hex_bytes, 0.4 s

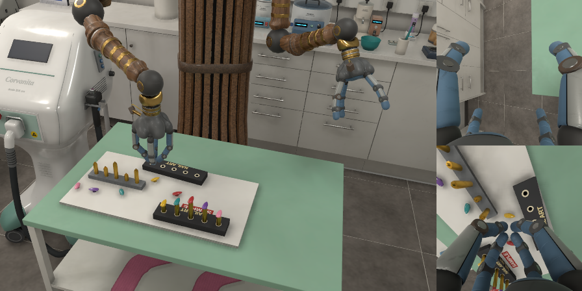R -188 815 1142, 0 100 0, 100 0 3, 15, tips 0 -17 179, 17 0 179, 0 17 179, -17 0 179. L 529 642 1232, 25 82 -52, -91 2 -40, 195, tips 0 110 179, 110 0 179, 0 -110 179, -110 0 179. Base. Camera 1721, 2 55 83, 100 -4 0

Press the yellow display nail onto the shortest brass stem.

7F480EB117E2800948EC4800800800800800800800800800800800800800800800800800800000800800800800800800800800800800800800800800800
